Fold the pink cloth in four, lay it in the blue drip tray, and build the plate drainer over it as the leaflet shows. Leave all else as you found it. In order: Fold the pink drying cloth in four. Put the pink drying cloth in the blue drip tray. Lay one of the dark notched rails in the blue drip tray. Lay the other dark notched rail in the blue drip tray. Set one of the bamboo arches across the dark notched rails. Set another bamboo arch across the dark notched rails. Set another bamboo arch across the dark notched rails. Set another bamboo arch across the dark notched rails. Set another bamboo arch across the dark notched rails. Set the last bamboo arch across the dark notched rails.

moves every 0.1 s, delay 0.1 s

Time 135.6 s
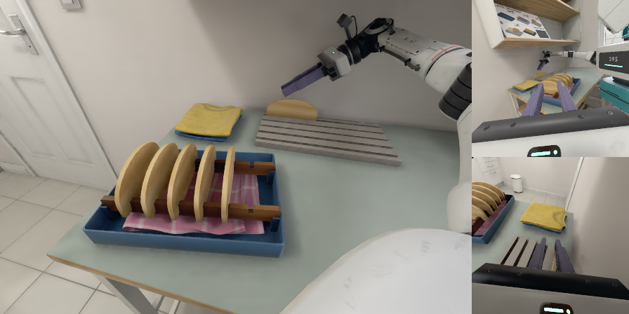C538 R538554407419557514517500598024e597526322 L404537287587501549549500413035e378527188 E463538

R502502510501505500500
R500501504501502500500
R500500501500501500500
hold
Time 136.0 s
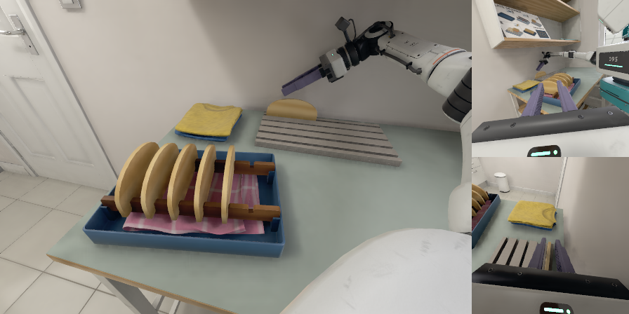C538 R539555410421558520524500597024e597526322 L404537288587501549549500413035e378527188 E463538

hold
R500507500
R500515500
R500520500
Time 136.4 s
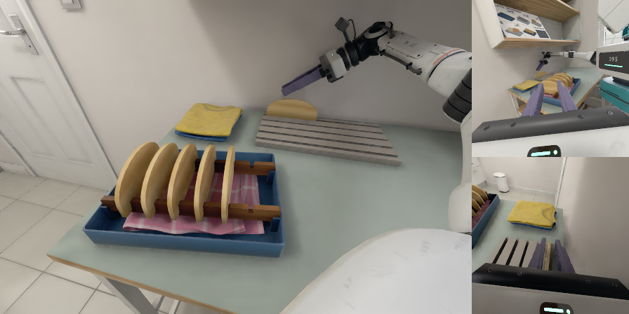C538 R539558410421558520525500597024e597527322 L404537288587501549549500413035e378527188 E463538

R500522500
R500521500
R500517500
R500509500500501500500
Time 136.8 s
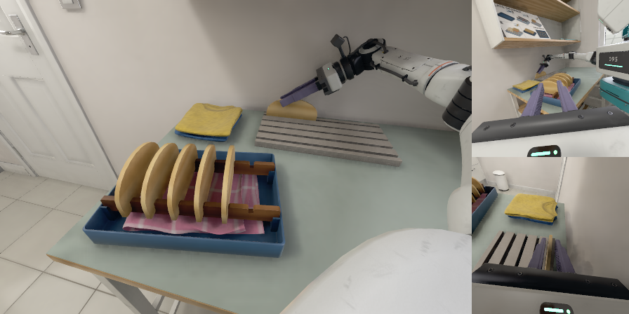C538 R539567410421558520524500597024e598530322 L404537288587501549549500413035e378527188 E463538

R501503500
hold
R500500500500500500477
hold
hold
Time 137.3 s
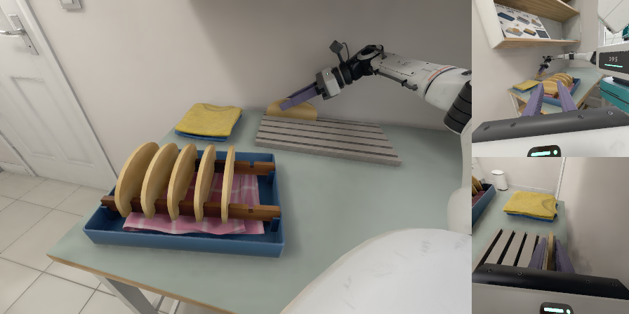C538 R539568410421557521525500597024e599531321 L404537288587501549549500413035e378527188 E463538

hold
hold
hold
R500499500
R500491500
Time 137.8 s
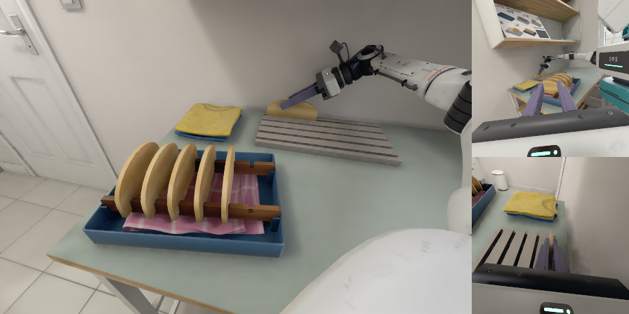C538 R539568410421558521525500597008e599531321 L404537287587501549549500413035e378527188 E463538

R499480499500499500500
R496476490500495500500
R493479479500490500500
R490486470500486500500
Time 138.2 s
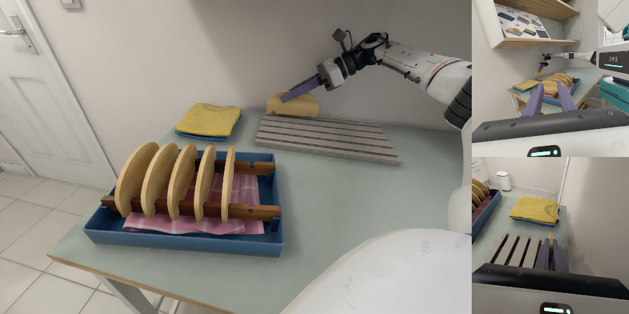C538 R537559406420558515518500598008e599529321 L404537287587501549549500413035e378527188 E463538

R488491465500483500500
R487494462500482500500
R487494461500482500500
R488494461500482500500e501495498
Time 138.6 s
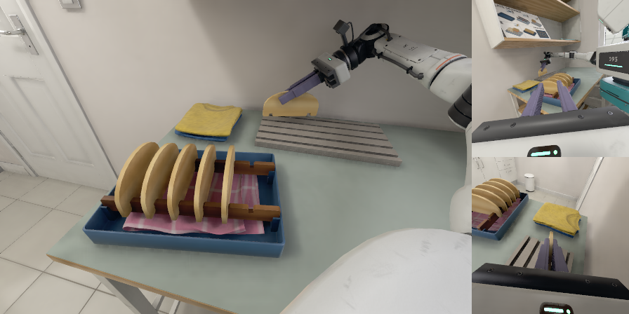C538 R532556389419558494492499600008e600529320 L404537287587501549549500413035e378527188 E463538

R487494460499481500500
R486493458499481500500
R486495456500482500500
R486495455500482500500
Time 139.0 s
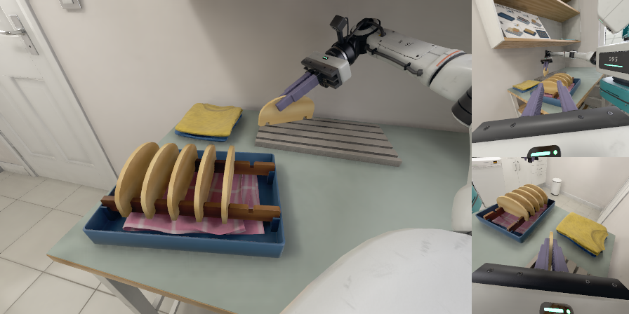C538 R526554371424558471465500594008e601528320 L404538288587501549549500413035e378527188 E463538

R485494454499482500500
R484495452499482500500
R484495451500482501500
R484495453500482501500
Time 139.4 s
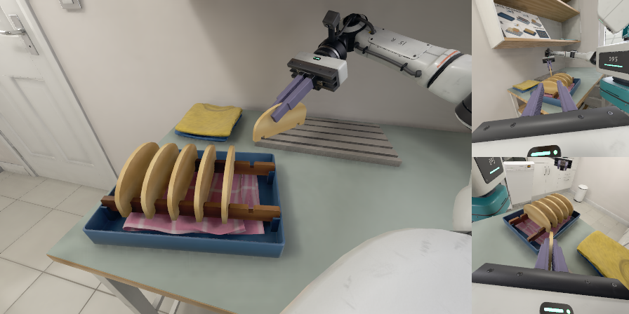C538 R519551350434558452441499580008e601528319 L404538288587501549549500413035e378527188 E463538

R485495456499482500500
R487496460499482500500e491490505
R489497463500483500500
R490497467500483500500
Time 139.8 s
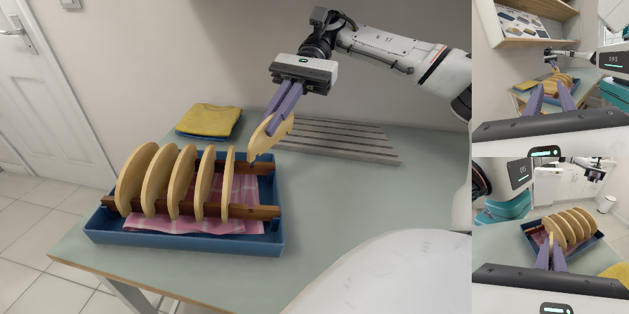C538 R513550331450558436421500561008e598525321 L404537288587501549549500413035e378527188 E463538

R491497470499482500500
R492498473499482500500
R493499476500482500500
R495499479500483500500
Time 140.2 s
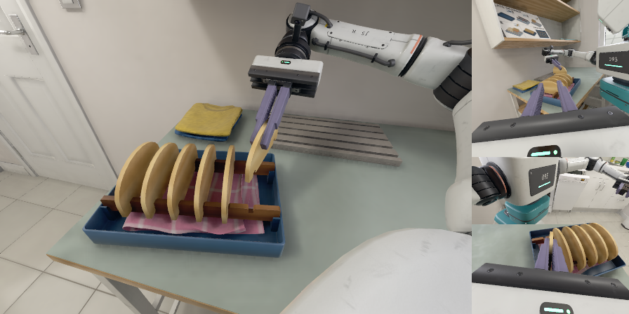C538 R510549319470558424407500537008e590520326 L404537288587501549549500413035e378527188 E463538

R495499480500483500500
R496500481500483500500e478489508
R496502483500485500500e480490506
R497508489500490500500
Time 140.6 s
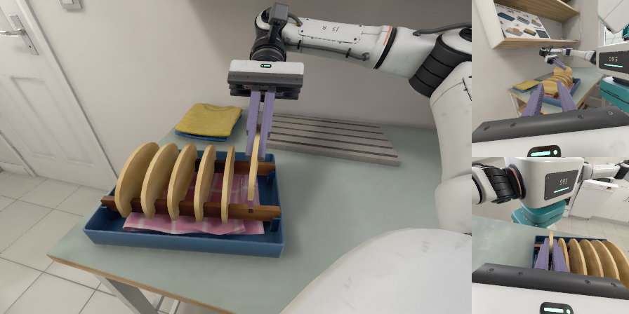C538 R508549311490558419401500513008e580516329 L404538288587501549549500413035e378527188 E463538

R499515494500495500500
R500512498500498501500
hold
hold
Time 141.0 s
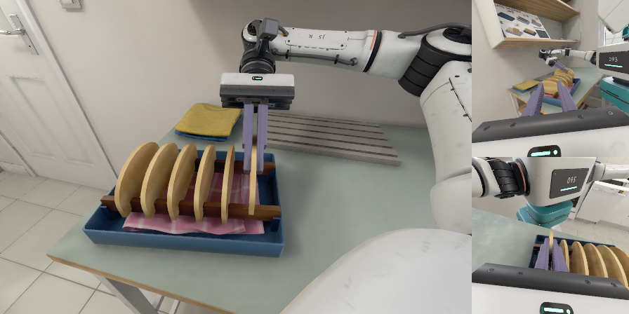C538 R507553309493558418400500508008e579517330 L404537287587501549549500413035e378527188 E463538

R500505501500500499500
R499510501500499499500
R499512501
R500511501
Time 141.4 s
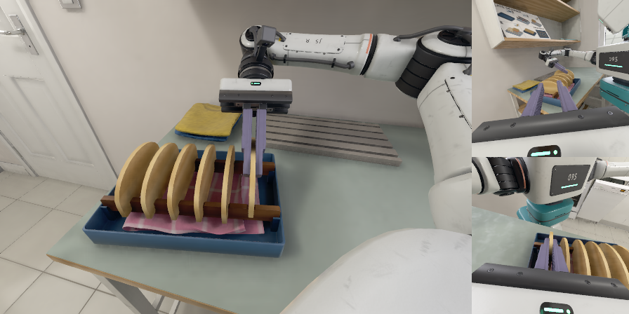C538 R507557309495558418400501507008e578518331 L404537288587501549549500413035e378527188 E463538

R500512500
R500511500
hold
hold
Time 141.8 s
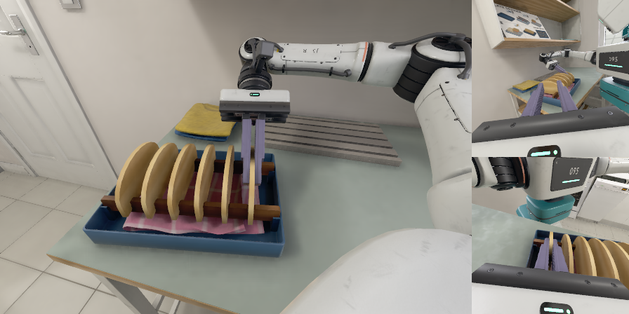C538 R507561309495557418400500507008e578520331 L404537288587501549549500413035e378527188 E463538

R500501501
hold
R500501501500500500516
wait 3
R500498500
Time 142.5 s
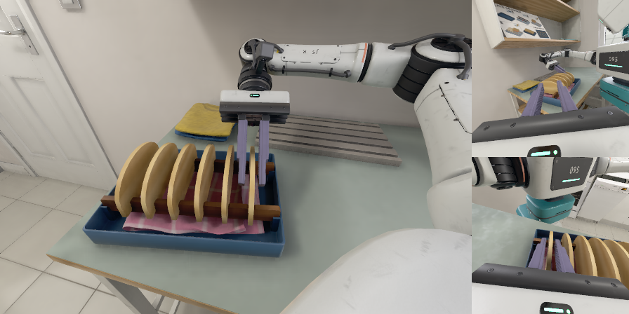C538 R507561309495557418400500507024e578520331 L404537287587501549549500413035e378527188 E463538

R500488499
R500478499e500489497
R501470497
R504468493500500500537
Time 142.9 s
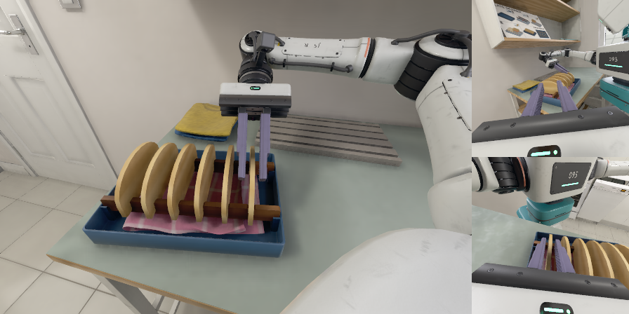C538 R507554309495557418400500507024e578517330 L404537288587501549549500413035e378527188 E463538

R512475483500501500500
R520483471499501501500
R525490464499501501500e534508485
R526494462499501501500e535511483
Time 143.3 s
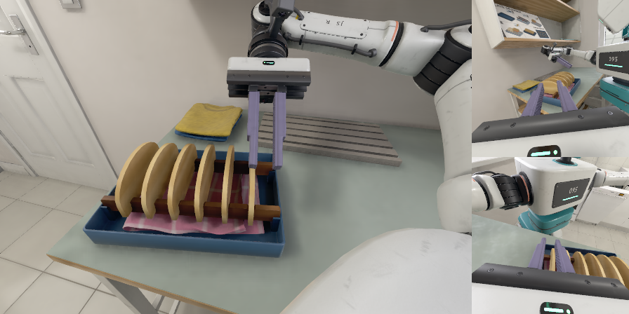C538 R514545300493557418400499508042e589518325 L404537287587501549549500413035e378527188 E463538

R526495462499501501500
R525495465499501501500
R520496472499501500500
R513497481
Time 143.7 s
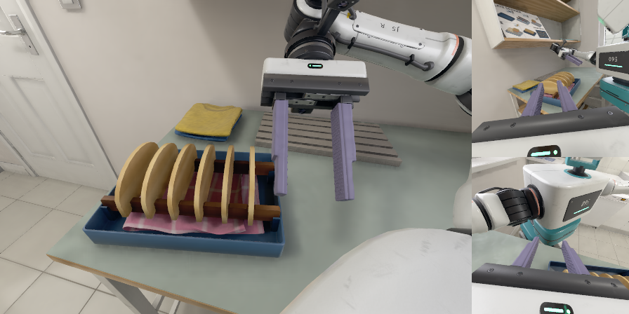C538 R525542284490557418401498510061e601525319 L404537287587501549549500413035e378527188 E463538

R507499490499500500500
hold
R500500500
hold
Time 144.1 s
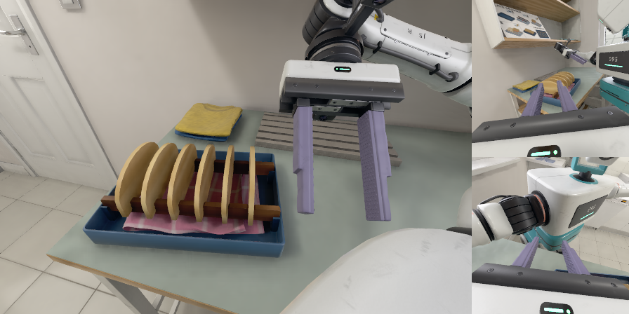C538 R527542280490557418401498511061e603527317 L404537288587501549549500413035e378527188 E463538

hold
hold
hold
hold
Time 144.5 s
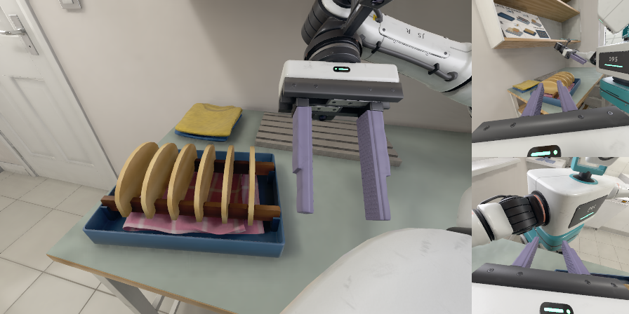C538 R527542280490556418401498511061e603527317 L404537288587501549549500413035e378527188 E463538

hold
hold
hold
hold
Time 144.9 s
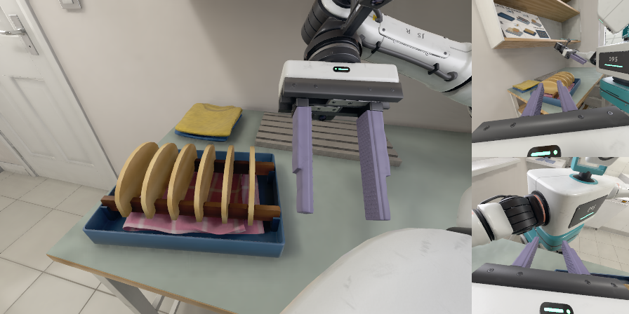C538 R527542280490556418401498511061e603527317 L404537287587501549549500413035e378527188 E463538

done
